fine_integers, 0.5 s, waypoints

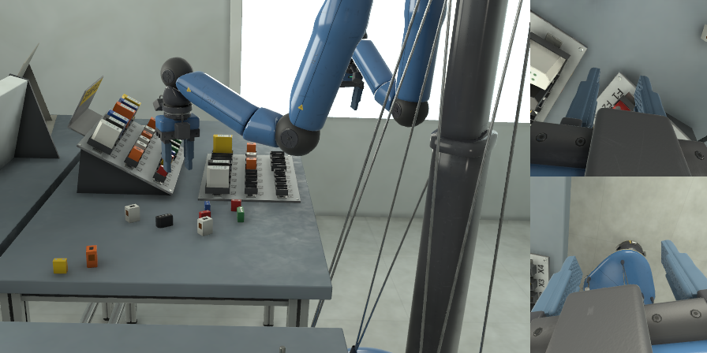R 363 -384 143, 17 -10 -98, -57 -82 -2, 94. L 482 263 95, 1 -1 -100, 52 85 0, 43. Base. Camera -440 1363 588, 49 -80 -34, -85 -53 4
36342,-38377,14299,29423,-9203,3059,9400,48247,26278,9549,8466,30122,-87,4270,0,0,0

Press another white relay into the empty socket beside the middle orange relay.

36358,-38367,14288,29415,-9201,3053,9400,50118,40196,5977,5003,31050,25,4270,15,-3,-1
